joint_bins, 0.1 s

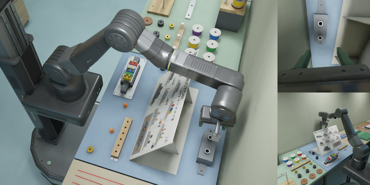R joints 7 50 44 11 89 76, 697 -98 186, -2 19 -98, -99 -12 0, 72. Torso joints 378. Base. Camera 604 -683 1188, -17 53 -83, 95 30 0

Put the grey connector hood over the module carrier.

129 133 128 129 123 132 166 128 128 128 128
